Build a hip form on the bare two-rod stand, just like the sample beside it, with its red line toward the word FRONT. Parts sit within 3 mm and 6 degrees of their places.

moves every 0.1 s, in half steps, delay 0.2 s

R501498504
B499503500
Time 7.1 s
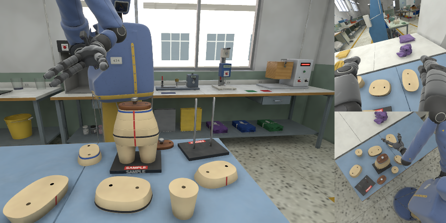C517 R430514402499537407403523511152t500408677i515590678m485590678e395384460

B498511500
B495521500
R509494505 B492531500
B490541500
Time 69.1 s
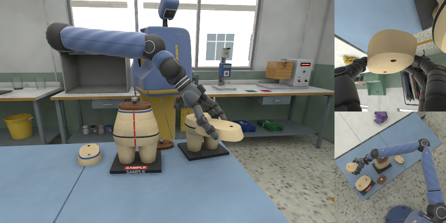C517 R545560409564574478542491590103t500432677i515563678m485553678e390481467

R504466517500538500500
R504464520498538501500
R505464522500538503500
R504464520500538503500
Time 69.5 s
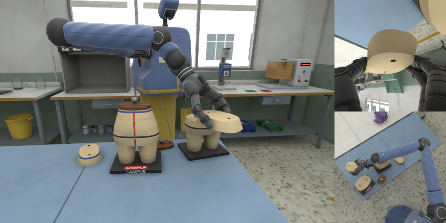C517 R545553412555574461566490575103t500433677i515563678m485553678e392477467

R506466521498538501500
R505468522498538501500e566456486
R504466525500538503500
R504468525500540503500e586436489
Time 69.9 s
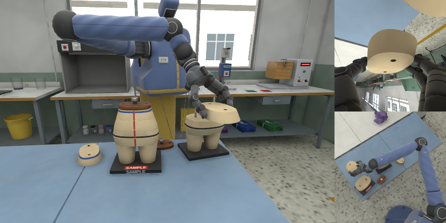C517 R545546416542574447584490553103t500433677i515562678m485553678e401471464

R506468526501540502500e596414497
R506468526500540503500e603388510
R504468527500540503500e612378520
R504470530501540504500e615378531
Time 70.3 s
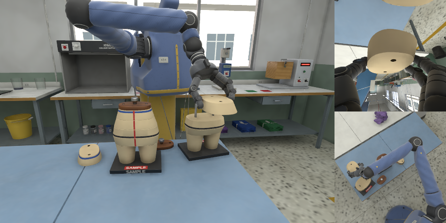C517 R545540420526574438595489528102t500433677i515562678m485553678e418456463

R504470530501540504500e617384539
R502472532501540504500e619392548
R502474532501540502500e618400557
R502476534501540502500e614410562
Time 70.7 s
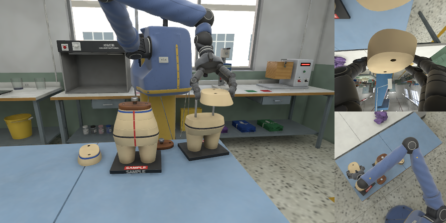C517 R546534426508574433599490500102t500433677i515562678m485552678e442430469

R502476537501540502500e612420566
R503476539501540502500e611430570
R504480540503538503500e610438573
R504484543503538503500e607448575
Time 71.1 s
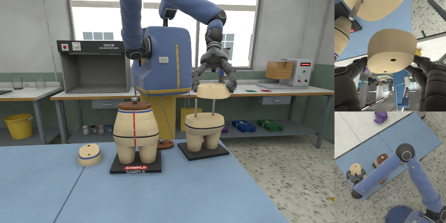C517 R546530432488574434595489471102t500433677i515562678m485552678e465410483

R505486545501540502500e603458576
R502490547501540502500e599468575
R503496549500538500500e595476573
R502504550500538500500e586492559
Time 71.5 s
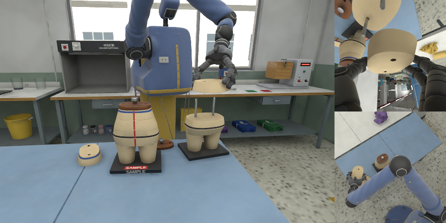C517 R546527441469574440583490446102t500433677i515562678m485552678e487397500

R502514550501538502500e568516527
R503524542503534500500e553534499
R502534532500530500500
R501534520500524500500
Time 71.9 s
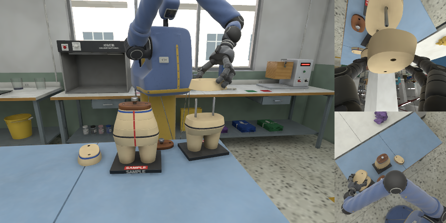C517 R545527450455574449567490427102t500433677i515562678m485552678e503394512

R503530513501518502500
R502516506500510500500
R501502504500504500500
hold
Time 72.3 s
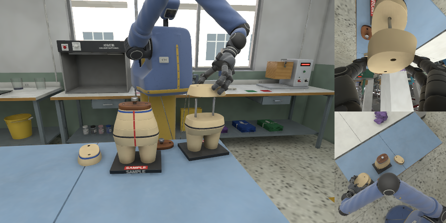C517 R546536456445574461550491414102t500433677i515562678m485552678e510402509

R501496504
hold
hold
R501498502
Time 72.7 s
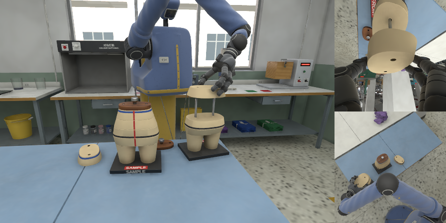C517 R546536456445574462548491413102t500433677i515562678m485552678e511402509

R501498502
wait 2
R501498504
R500502503
R500506503500502497500
R498508504499502496500
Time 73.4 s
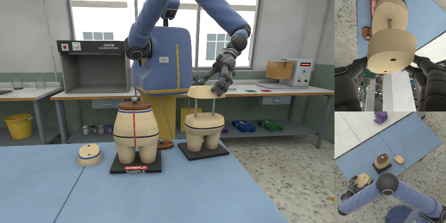C517 R546537456445574462548491413102t500433677i515562678m485552678e511403509

R498508504
R500506503
R503506503
R503508503
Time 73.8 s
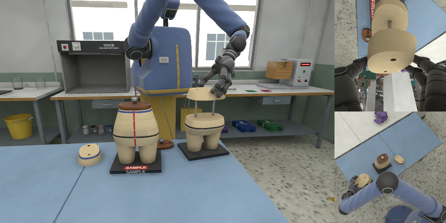C517 R545539456446575462547490412102t500433677i515562678m485552678e510403507

R503508503
hold
hold
R500496503
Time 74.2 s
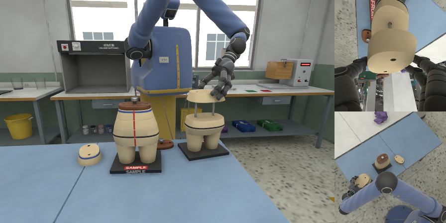C517 R545541456446575462547490412102t500433677i515562678m485552678e510405506

hold
hold
hold
R503516503e511514494
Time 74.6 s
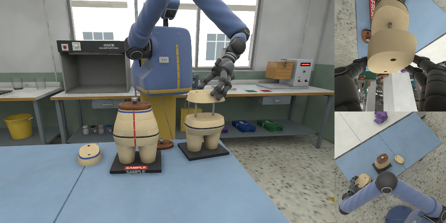C517 R545541456446575462547490412102t500433677i515562678m485552678e510405506

R503536503e516526487
R503552503e519538479
R500556503e508554462
R500554503e493568444
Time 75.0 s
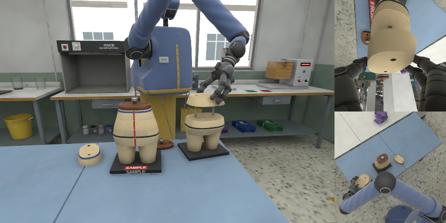C517 R545545456446575462547490412102t500433677i515562678m485552678e512407505

R500548503e485574437
R501536502e492558455
R501524502e500538474
R503510503e504520489
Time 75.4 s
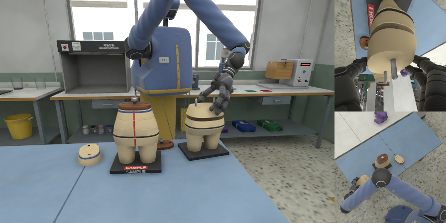C517 R545558456446575462547490412102t500433676i515562678m485552678e511420495

R503502503e503508497
hold
hold
Rt500519501i500483500m500488500
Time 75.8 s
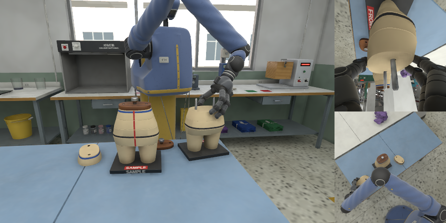C517 R545561456446575462547490412102t500433676i515561678m485552678e511424492

R501496502t500507500i500494500m500496500
Rt500499500i500501500m500501500
R500496503t500498500i500502500m500502500
Rt500498500i500503500m500504500
Rt500497500i500504500m500504500
Rt500492500i500511500m500517500
Rt500487500i500515500m500521500
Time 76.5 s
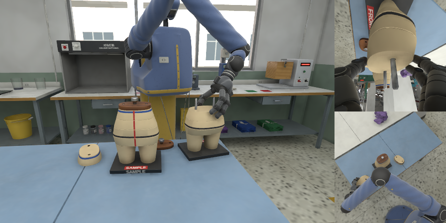C517 R545561456446575462547490412108t500429676i515564678m485555678e511424492

R501498504501500502500t500489500i500514500m500522500
Rt500496501i500509500
Rt500499500
hold
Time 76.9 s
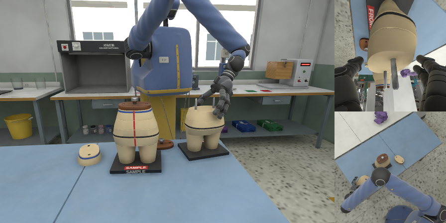C517 R545561456445575462547490412141t500416676i515580678m485579678e511424492

hold
hold
R501472504499500498500t500508500i500495500m500495500e498480510
R501446504e499448534
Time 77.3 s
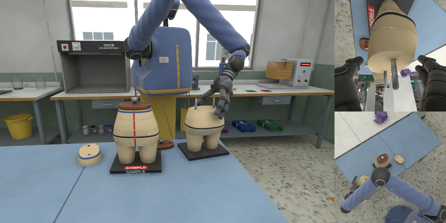C517 R545561456445575462547490412144t500416676i515583678m485582678e511424492

R497420505500496500500t500505500i500495500m500496500e491430543
R494406505501490502500i500495500m500496500e476430537
R490394503501484502500e460428533
R484392503500480503500t500497500i500499500m500500499e452426536
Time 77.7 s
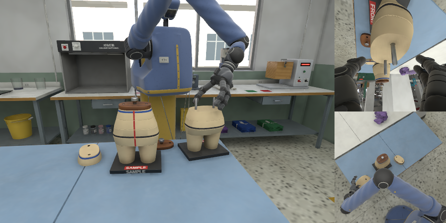C517 R545548456447575461549490414131t500424677i515577678m485577678e510414498

R478390502500478503500t500504501i500496501m500496501e443424538
R473392501501476504500t500502500i500499500m500499500e433424538
R460396501501474504500t500504501i500497501m500497501e421428538
R449404500501472504500t500499499i500501499m500501499e405430535
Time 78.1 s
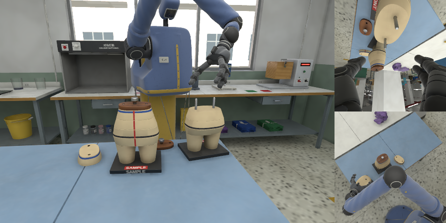C517 R541525456453575453563491423126t500425677i515573679m485573678e498396506

R429418498501470504500e389438528
R415436497499468506500e376452515
R412460496499470506500i500501500e370478492
R415482497501474504500e378492486
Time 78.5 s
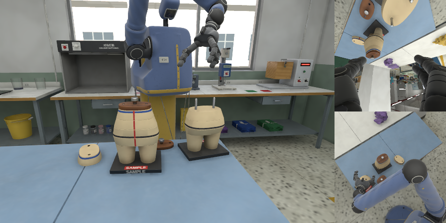C517 R531508455461574445577493436126t500425677i515573678m485573678e477380514

R412498496501474504500e379496490
R405510497499470506500e369502490
R398518498499466506500e356514488
R399526496498468504500e352528486
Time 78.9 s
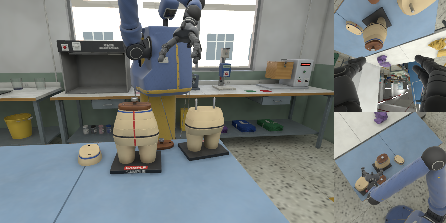C517 R509504453473573437590496457127t500424676i515574678m485574678e449376514

R405530497498470504500e352538486
R415532497498472504500e356548488
R422530496500474503500e356556490
R426528498500478503500e358562496
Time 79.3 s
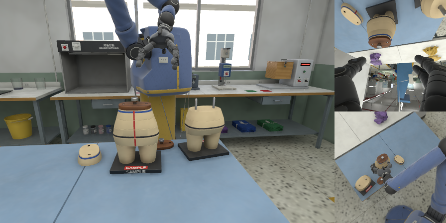C517 R487510451487571431598498480127t500424676i515574678m485574678e418381511

R430526500500480503500
R433526500498480504500
R439524498497482503500
R448522499498486501500e382582516
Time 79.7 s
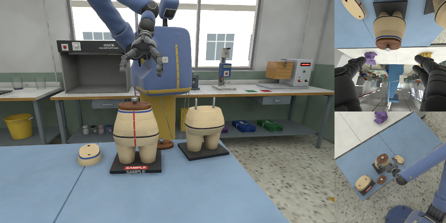C517 R472517450498571429600500497127t500424676i515574678m485574678e389393511

R453520499498488501500e395572526
R455518498500488503500e396578530
R455520498501488502500e387602529
R453522496500490500500e386622528
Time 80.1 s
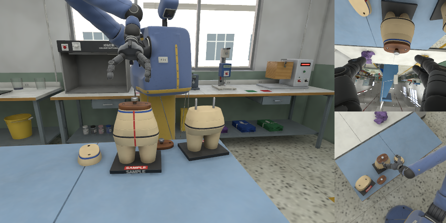C517 R460522449505570429600502508127t500424676i515574678m485574678e364408514

R450526499498490501500e391634531
R453524502498490501500e399638538
R456524502498492501500e406644540
R457528501497494500500
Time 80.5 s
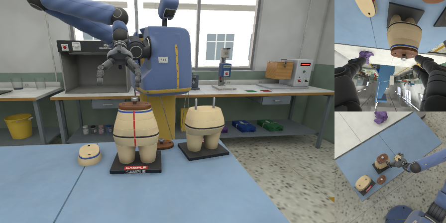C517 R449528448510570430599503517127t500424676i515574678m485574678e342431520

R453532499498496501500
R452532498498496501500
R453538499498496501500
R452548501
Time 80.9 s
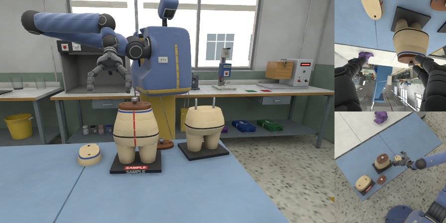C517 R439534447514570430598503522127t500424676i515574678m485574678e325459529

R450550499e465654562
R452554498e471634569
R450564499
R450572499
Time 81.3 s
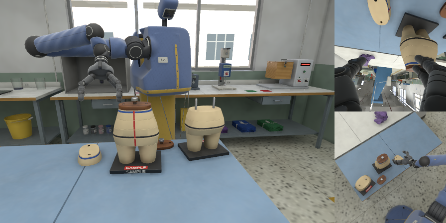C517 R429544446515570430597503524127t500424676i515574678m485574678e316489539

R456578500e488624587
R463590499e495622589
R470600498e502616588
R477600500
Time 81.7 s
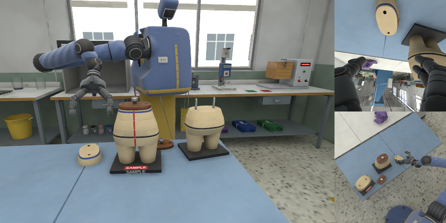C517 R419559445514570430597504523127t500424676i515574678m485574678e312512554

R487592503499500498500e500554567
R493580503e495516551
R498562504e489476527
R501544502e489460509
